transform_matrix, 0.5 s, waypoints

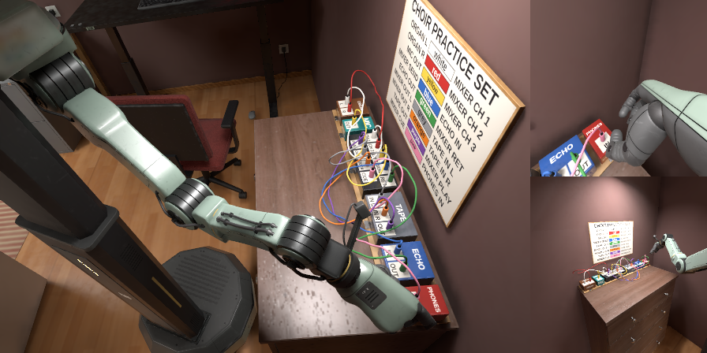R -43 -811 155, 44 -34 -83, -60 -80 0, 16, tips 22 32 129, 23 81 130, 8 52 89, -13 48 80. Base. Camera -319 -712 797, 57 32 -76, 36 -92 -12
matrix: 0.664 -0.601 0.444 -0.043 -0.498 -0.799 -0.336 -0.811 0.557 0.002 -0.831 0.155; gripper: 0.016; thumb: 0.022 0.032 0.129; index: 0.023 0.081 0.130; middle: 0.008 0.052 0.089; ring: -0.013 0.048 0.080
base: 0.000 0.000 0.000

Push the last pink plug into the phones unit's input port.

matrix: 0.665 -0.597 0.449 -0.096 -0.497 -0.802 -0.330 -0.748 0.557 -0.003 -0.830 0.189; index: 0.023 0.082 0.131
